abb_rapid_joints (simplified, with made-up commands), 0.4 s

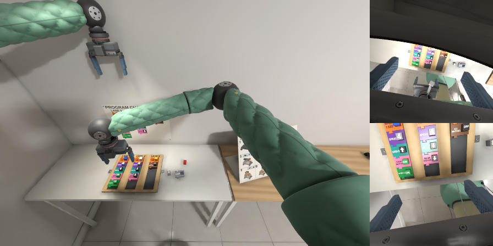R joints 89 -4 -99 104 -94 81 -78, 499 322 237, 0 0 -100, 11 -99 0, 110. L joints 121 55 -105 100 109 -98 44, 755 353 575, 0 0 -100, 0 -100 0, 110. Torso joints 750. Camera 150 8 760, 77 0 -63, 0 -100 1
T_ROB_R: MoveAbsJ [89.3,-4.4,-99.0,103.5,-93.5,81.3,-77.8], v10, fine, tool0;
T_ROB_R: g_MoveTo 109.6;
T_ROB_L: MoveAbsJ [121.4,54.9,-104.6,100.2,109.0,-98.0,44.4], v10, fine, tool0;
T_ROB_L: g_MoveTo 110.0;
Set_torso [749.9];

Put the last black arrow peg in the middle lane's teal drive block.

T_ROB_R: MoveAbsJ [89.3,-4.9,-99.1,104.3,-93.6,81.3,-77.6], v30, fine, tool0;
